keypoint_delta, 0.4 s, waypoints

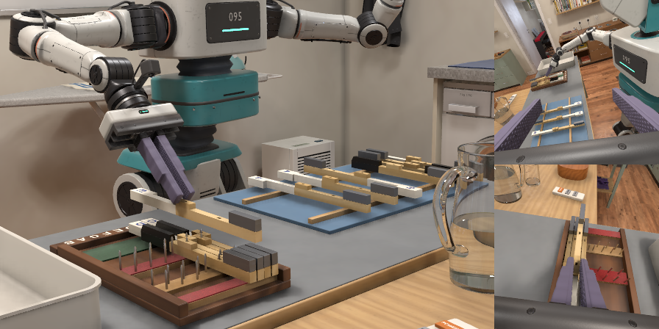R -113 304 1178, 48 68 -56, -76 0 -65, 11. L 291 -43 1947, -68 38 -62, -63 13 77, 128. Base. Camera 423, -1 22 98, 100 3 0

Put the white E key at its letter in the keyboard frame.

R479513472491500492508499507 L500500500
